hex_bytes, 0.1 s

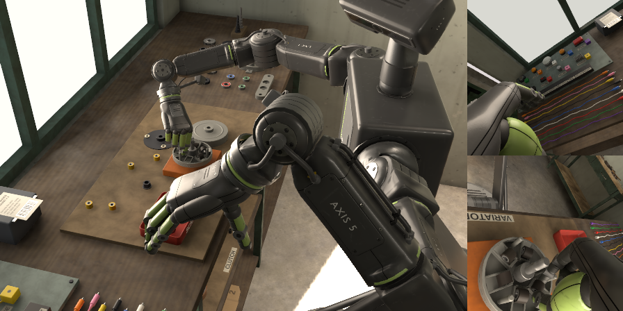R -138 897 1244, -7 99 -9, 44 -5 -90, 3, tips 15 33 124, 16 58 125, 7 44 69, -10 40 61, -21 40 55. L -38 519 519, 0 100 0, 99 0 -12, 96, tips 15 12 123, 21 -106 124, 4 -106 125, -13 -107 122, -28 -104 102. Base. Camera 976, 1 59 81, 100 -1 0

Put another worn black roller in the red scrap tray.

7FD8017EC800800800FFF8008008008008008008008017EF8018067F37FB8067F4800800800800800800000800800800800800800800800800800800800800800800800800800
